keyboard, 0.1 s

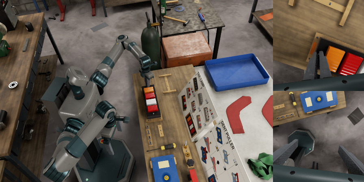R -226 1094 642, 0 100 0, -27 0 -96, 128. L -66 1463 1357, 0 100 -1, 58 -1 -81, 7. Base. Camera 1541, -8 75 66, 99 11 0

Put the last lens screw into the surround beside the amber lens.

L> e12 x7
